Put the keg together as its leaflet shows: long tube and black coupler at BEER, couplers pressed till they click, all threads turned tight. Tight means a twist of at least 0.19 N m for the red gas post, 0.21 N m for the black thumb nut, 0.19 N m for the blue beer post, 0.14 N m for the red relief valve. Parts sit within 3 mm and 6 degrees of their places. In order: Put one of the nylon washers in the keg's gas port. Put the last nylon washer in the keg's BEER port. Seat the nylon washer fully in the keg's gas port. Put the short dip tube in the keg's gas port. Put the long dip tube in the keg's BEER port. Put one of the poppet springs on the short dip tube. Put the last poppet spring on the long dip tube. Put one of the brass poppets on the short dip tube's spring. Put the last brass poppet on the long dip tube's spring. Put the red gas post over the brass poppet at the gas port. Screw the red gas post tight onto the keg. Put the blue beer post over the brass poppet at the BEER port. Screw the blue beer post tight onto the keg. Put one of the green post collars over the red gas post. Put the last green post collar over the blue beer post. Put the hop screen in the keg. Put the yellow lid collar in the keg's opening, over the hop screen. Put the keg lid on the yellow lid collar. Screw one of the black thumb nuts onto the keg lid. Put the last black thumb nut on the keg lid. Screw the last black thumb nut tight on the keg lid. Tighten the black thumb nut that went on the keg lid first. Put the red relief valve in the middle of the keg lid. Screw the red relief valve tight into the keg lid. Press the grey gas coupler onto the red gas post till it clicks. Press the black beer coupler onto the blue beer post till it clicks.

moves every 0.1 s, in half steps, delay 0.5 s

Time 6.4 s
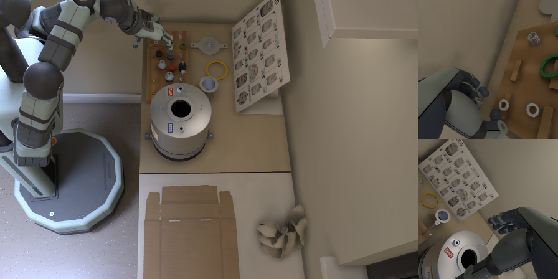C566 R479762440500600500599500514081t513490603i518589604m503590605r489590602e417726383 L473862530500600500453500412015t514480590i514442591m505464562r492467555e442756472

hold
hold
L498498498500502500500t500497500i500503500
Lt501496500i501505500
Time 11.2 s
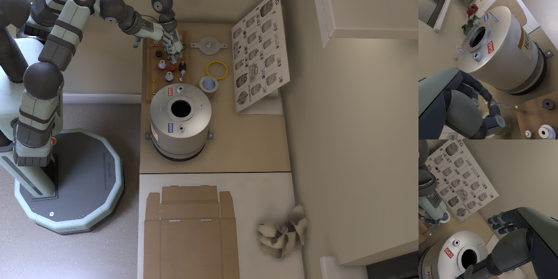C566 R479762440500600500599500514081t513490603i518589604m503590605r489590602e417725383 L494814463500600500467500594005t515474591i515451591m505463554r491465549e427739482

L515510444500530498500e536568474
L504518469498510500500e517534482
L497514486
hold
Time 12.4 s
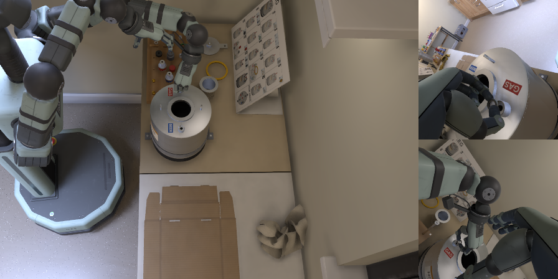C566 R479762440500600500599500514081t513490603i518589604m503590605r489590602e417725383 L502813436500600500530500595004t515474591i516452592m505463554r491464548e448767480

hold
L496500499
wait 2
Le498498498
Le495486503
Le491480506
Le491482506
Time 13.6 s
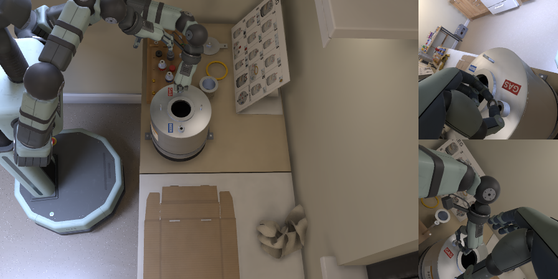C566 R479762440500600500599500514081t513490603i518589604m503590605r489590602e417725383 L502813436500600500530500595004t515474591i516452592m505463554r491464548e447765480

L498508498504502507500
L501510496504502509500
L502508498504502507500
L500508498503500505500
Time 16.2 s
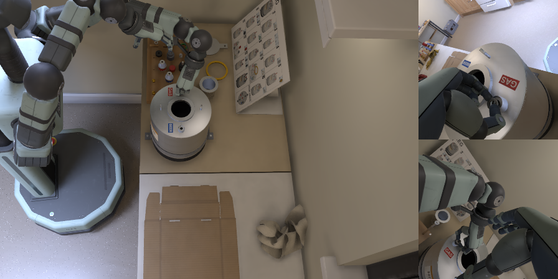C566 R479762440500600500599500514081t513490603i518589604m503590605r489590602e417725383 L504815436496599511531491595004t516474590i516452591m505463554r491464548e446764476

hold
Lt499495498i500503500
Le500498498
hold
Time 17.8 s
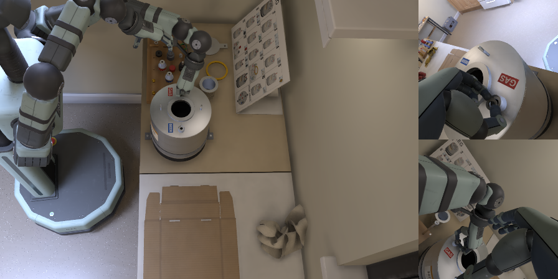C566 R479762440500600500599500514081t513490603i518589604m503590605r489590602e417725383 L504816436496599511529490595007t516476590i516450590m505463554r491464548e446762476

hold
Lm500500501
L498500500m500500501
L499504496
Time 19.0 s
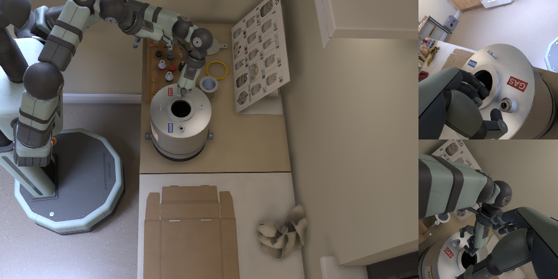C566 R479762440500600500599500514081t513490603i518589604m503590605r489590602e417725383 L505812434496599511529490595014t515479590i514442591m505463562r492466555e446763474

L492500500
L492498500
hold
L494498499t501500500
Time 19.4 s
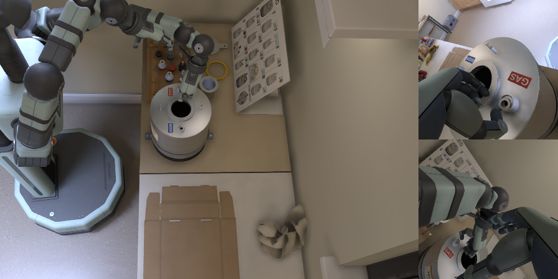C566 R479762440500600500599500514081t513490603i518589604m503590605r489590602e417725383 L506816433496599511529490595014t515479590i514442591m505463562r492466555e447765473

L496492499
L495484505
L491478518
L489474525
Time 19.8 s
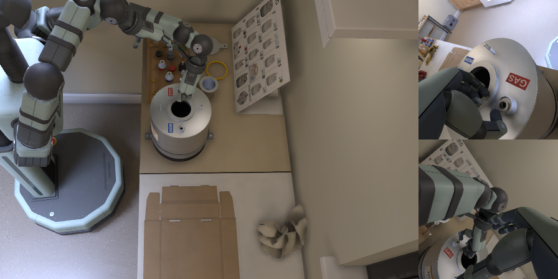C566 R479762440500600500599500514081t513490603i518589604m503590605r489590602e417725383 L505816433496599511529490595014t513479590i514442591m505463562r492466555e447764473

L493474516
L496478503
hold
hold
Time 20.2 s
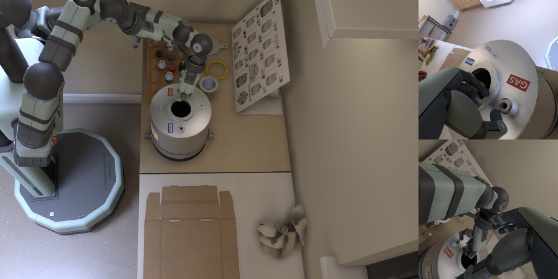C566 R479762440500600500599500514081t513490603i518589604m503590605r489590602e417725383 L505815433496599511529490595014t514479590i514442591m505463562r492466555e446763473

hold
hold
L501512494
L505522485
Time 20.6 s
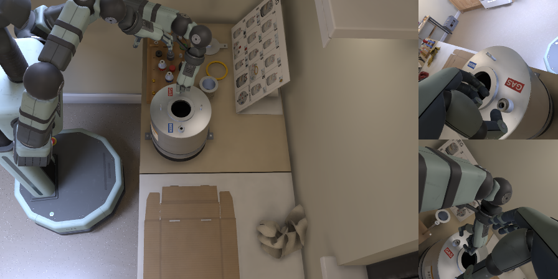C566 R479762440500600500599500514081t513490603i518589604m503590605r489590602e417725383 L504809436496599511529490595014t514479590i514442591m505463562r492466555e445761476

L508526480
L507522482
L502518491
L498512498
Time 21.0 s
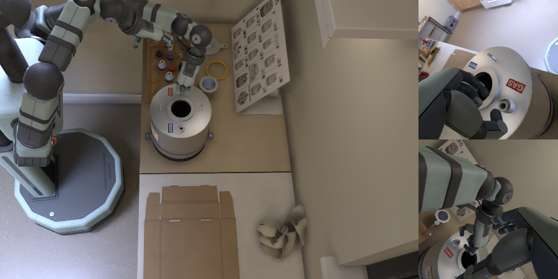C566 R479762440500600500599500514081t513490603i518589604m503590605r489590602e417725383 L504810436496599511529490595014t514479590i514442591m505463562r492466555e445761475

L494508499
L492504500
L492500500
hold
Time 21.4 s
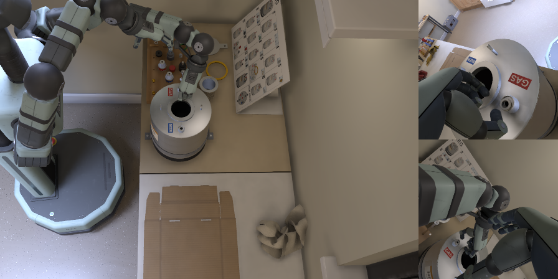C566 R479762440500600500599500514081t513490603i518589604m503590605r489590602e417725383 L506815433496599511529490595014t514479590i514442591m505463562r492466555e447765472

L492500500
L491498498
L496494499
L496488501
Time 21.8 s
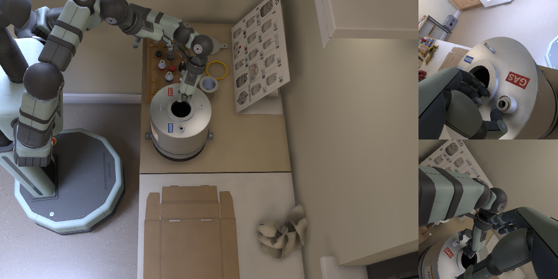C566 R479762440500600500599500514081t513490603i518589604m503590605r489590602e417725383 L505817433496599511529490595014t514479590i514442591m505463562r492466555e447765473

L493478514t502500500
L489470525t501500500
L490470520
L495474507
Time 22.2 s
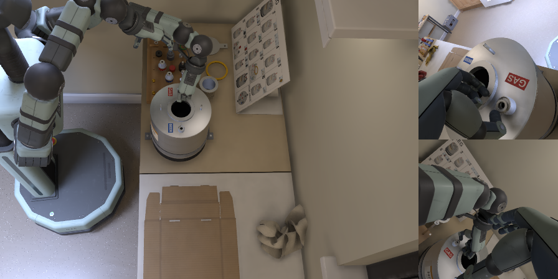C566 R479762440500600500599500514081t513490603i518589604m503590605r489590602e417725383 L505816433496599511529490595015t513479590i514442591m505463562r492466555e447764473

L498486498
Lt499500500
hold
hold
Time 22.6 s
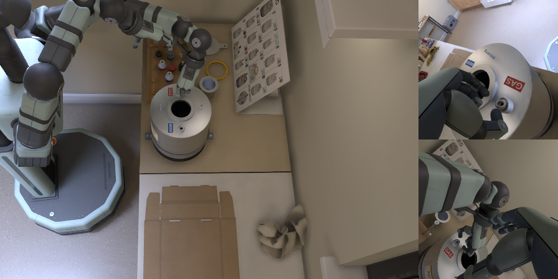C566 R479762440500600500599500514081t513490603i518589604m503590605r489590602e417725383 L504812436496599511529490595015t515480590i514442591m505463562r492466555e445762475

R499498478 L489498527500488500500
R505496454 L479498555500474498500
R508490431 L471502577497460495500
R511490414 L464512591497448495500e433438581
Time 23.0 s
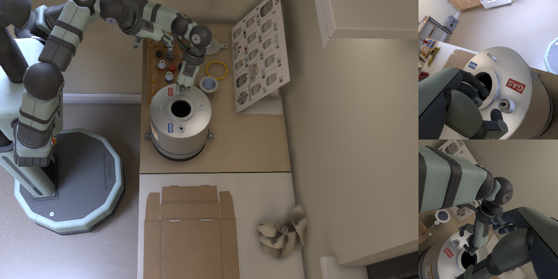C566 R479762440500600500599500514081t513490603i518589604m503590605r489590602e417725383 L504809436496599511529490595015t514480590i514442591m505463562r492466555e445761476

R513490403 L463524598499440494500e427448582
R516490399 L465536597499434494500e430462576
R517490396 L467546595498430492500
R515490397 L468552590498430492500
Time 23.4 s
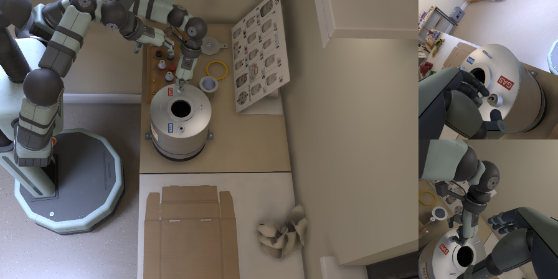C566 R481761431500600500599500514081t513490603i518589604m503590605r489590602e418724375 L501810447496599510511491599015t514480590i514442591m505463562r492466555e438751485

R514490399 L468558584496428493500
R514490399 L470562582496428493500
R514492407 L472564581498428492500
R514496419 L473564579499428494500
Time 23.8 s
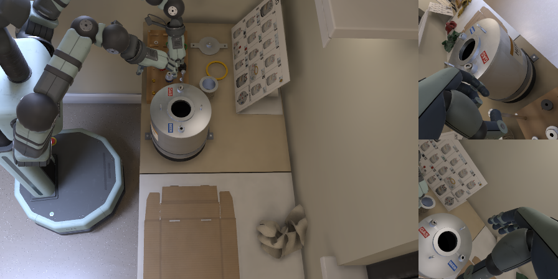C566 R484760412500600500599500514081t513490603i518589604m503590605r489590602e418724361 L494816465496600506469493595015t514480590i514442591m505463562r492466555e425743499

R510504439 L474564581499430494500
R504510460e506516470 L474564583498430492500
R500508482e507512482 L472566583498434492500
L472566579499438494500
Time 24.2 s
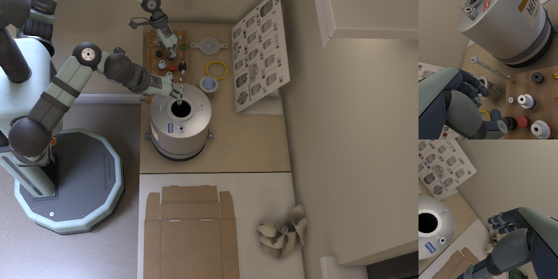C566 R487758391499600500599501514081t513490603i518589604m503590605r489590602e416726346 L488829484499600502424498565015t514480590i514442591m505463562r492466555e413741512

L475562575499446494500
L479558566499456494500e508542529
L487550544499474496500e509540525
L492540520e511532516
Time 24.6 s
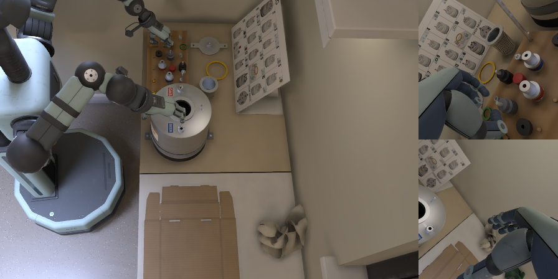C566 R489759379500600500599500514081t513490603i518589604m503590605r489590602e415728338 L482844502503600501402503517015t514480590i514442591m505463562r492466555e408746520

L495522505e509518506
Le504506501
L500498498
hold
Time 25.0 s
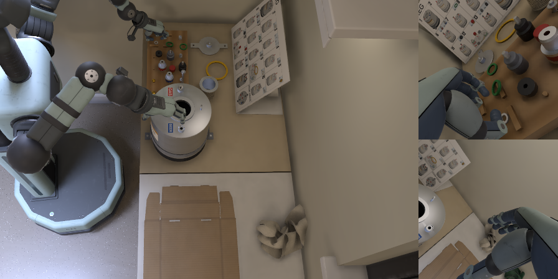C566 R489759379499600500599501514081t513490603i518589604m503590605r489590602e415729337 L477858518507600501402507480015t514480590i514442591m505463562r492466555e408754527

hold
hold
hold
R497498496
L500496498
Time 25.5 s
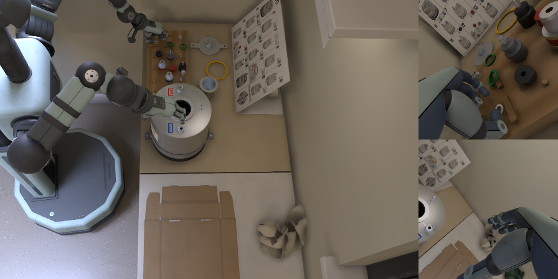C566 R489759379499600500599501514081t513490603i518589604m503590605r489590602e415729338 L476862520507600501402507479015t514480590i514442591m505463562r492466555e409758529

hold
L500498498
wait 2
L496506503500498500500
L495516505
L495518505
L495516503
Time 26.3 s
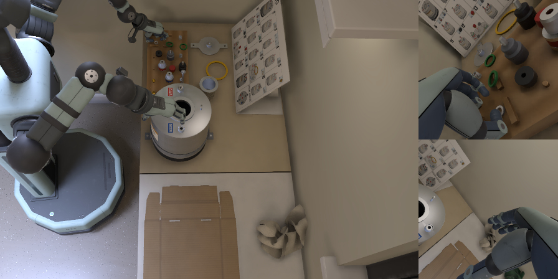C566 R489759379499600500599501514081t513490603i518589604m503590605r489590602e415729338 L477862519507600501402507479015t514480590i514442591m505463562r492466555e410758529

L496514501
L498510500
hold
hold
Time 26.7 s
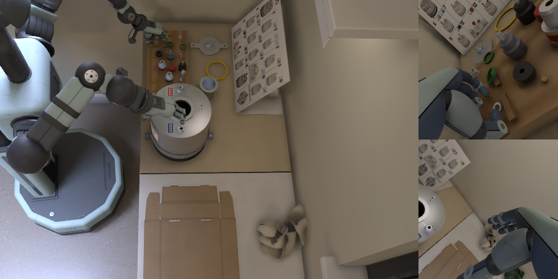C566 R489759379499600500599501514081t513490603i518589604m503590605r489590602e415729338 L476865520507600501403507478015t514480590i514442591m505463562r492466555e410760529

R498500498
hold
Lt501499500i500502500
Lt501495500i501505500
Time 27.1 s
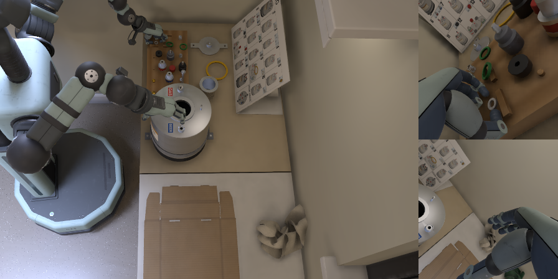C566 R489759379499600500599501514081t513490603i518589604m503590605r489590602e415729338 L476867521507600502403507478014t514479590i514442591m505463562r492466555e411762530

L500500498502502500500
Li500505500
L500500498500502500500i500505500
Li500505500
L498498500500502500500t500498501i501505500
Lt500501500i500501499
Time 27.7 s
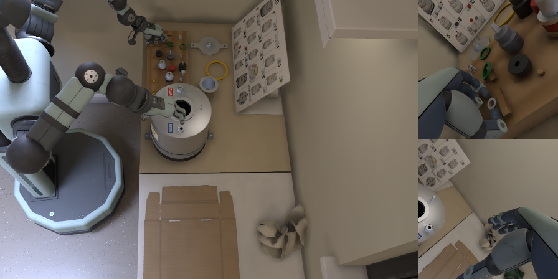C566 R489759379499600500599501514081t513490603i518589604m503590605r489590602e415729337 L476867521507600502403507479009t514476590i515446592m505463562r492466555e411762530

L498500500500502500500t500499499i500502498m500500499r500500499
Lt500497498i500503498m500500497r500500497
L498500498500502500500t500496499
L498500498m500500497
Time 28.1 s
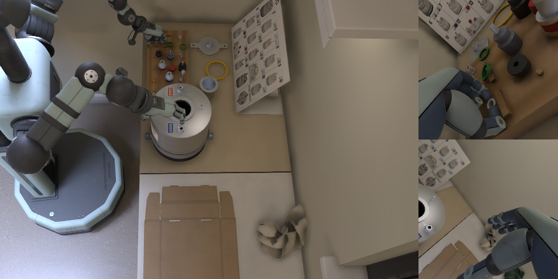C566 R489759379499600500599501514081t513490603i518589604m503590605r489590602e415729337 L476867521507600502402507480006t515475590i515450592m505463562r492466555e411762530

Li501504499m500500497r500500498
Lr500500498
Lm500500497r500500498
L498498498
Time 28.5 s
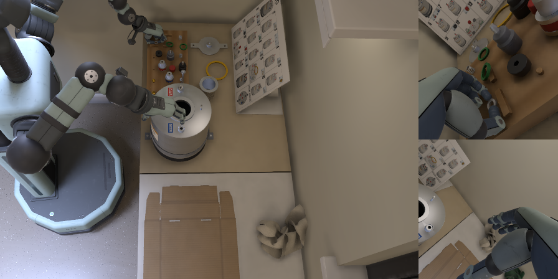C566 R489759379499600500599501514081t513490603i518589604m503590605r489590602e415729337 L476867521507600502402507481005t515475590i515450591m505463561r492466553e411762530

L498496500500496500500t501496498i500503499m500500498r500499498
L498492500500492498500
L498488498t501495498i500504499m500499499
L500484498500498500500t500497499i500503499r500499500
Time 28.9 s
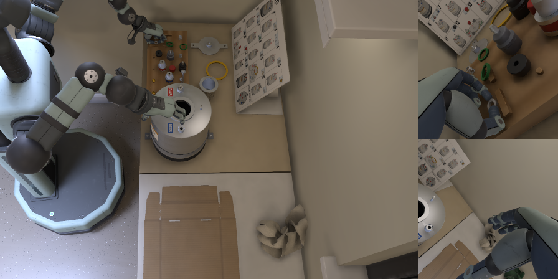C566 R489759379499600500599501514081t513490603i518589604m503590605r489590602e415729337 L476867521507600502402507482005t514475590i516451591m505463557r492466551e411762530

L500484498m500500501
L498486498r500500501
L498492498m500501502
Lr500501501
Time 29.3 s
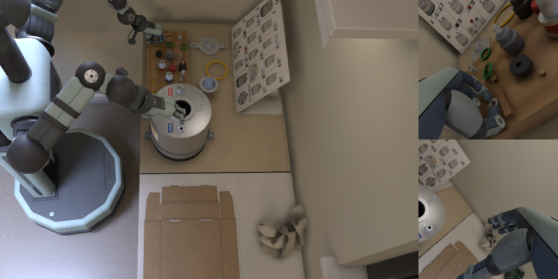C566 R489759379499600500599501514081t513490603i518589604m503590605r489590602e415729337 L476866521507600502403507478005t515474590i515451592m505463555r492465549e410761530

hold
hold
Le492510510
Le474528530
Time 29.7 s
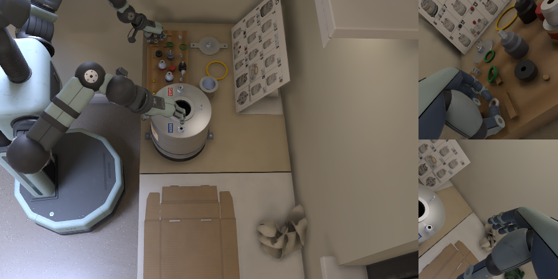C566 R489759379499600500599501514081t513490603i518589604m503590605r489590602e415729337 L476864521507600502403507478005t515474590i515451592m505463556r492465549e410759529

Le463544540
L500498500e463550538
Le464552534
L500496498502502498500e467552529
Le470550525
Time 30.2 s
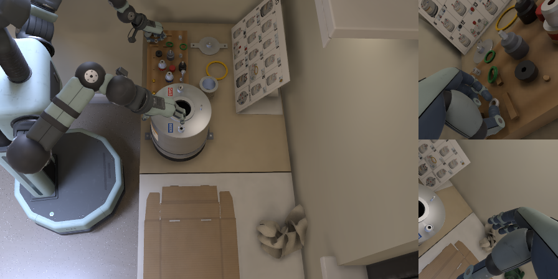C566 R489759379499600500599501514081t513490603i518589604m503590605r489590602e415729337 L476864521507600502403507478004t515474590i515451592m505464556r492466550e407761532

L499498496e477548519
L500498498e482546514
Le484542511
L500498498e489536508
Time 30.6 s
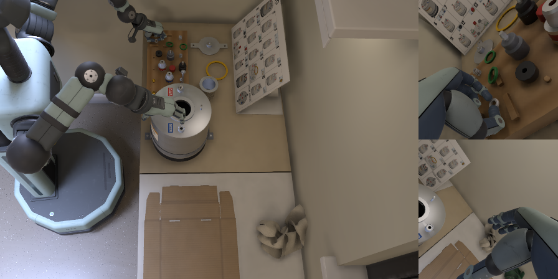C566 R489759379499600500599501514081t513490603i518589604m503590605r489590602e415729337 L476864521506600501403507478004t515474590i515451592m505464557r492466550e400770538

Le493530506
Le491528504
L500496498e495524503
Le499522504
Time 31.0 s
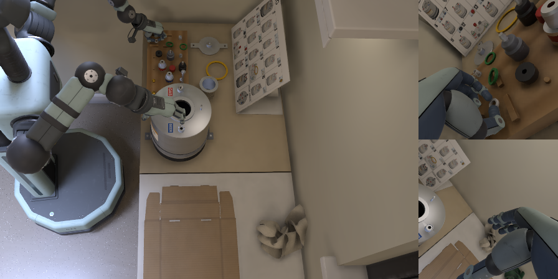C566 R489759379499600500599501514081t513490603i518589604m503590605r489590602e415729337 L476864521507600502403507478004t515474590i515451592m505464557r492466550e393783543

L500492498
L499482496
L498466492
L500456488500502500500
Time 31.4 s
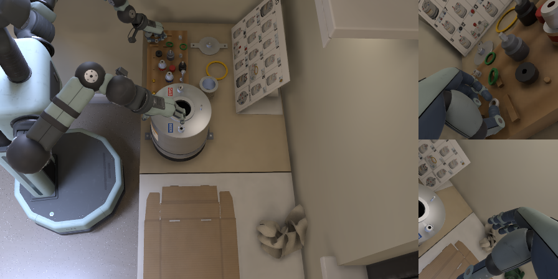C566 R489759379499600500599501514081t513490603i518589604m503590605r489590602e415729337 L476864521507600502403507478004t515474590i515451592m505464557r492466550e392788544

L502448479e510490498
L506440468502502500500
L509436455502502500500
L512430440500504500500
